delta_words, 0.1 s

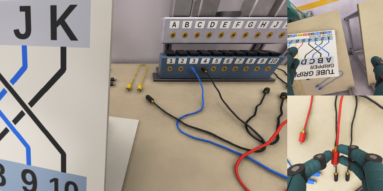R 358 111 183, -1 100 1, -68 -2 73, 7, tips 0 -12 144, 12 12 146, -12 12 146. L -449 -170 70, -1 100 -1, -95 -1 30, 126, tips 0 75 145, 12 -74 147, -12 -74 147. Base. Head 0 36. Camera 201, 0 58 81, 100 0 0

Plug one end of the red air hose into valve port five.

R left 25 up 9 away 34 tipaway 1 ccw 17 tipleft 1 close 7t500511495i500492497m500491497 L down 1 away 1 tipaway 0
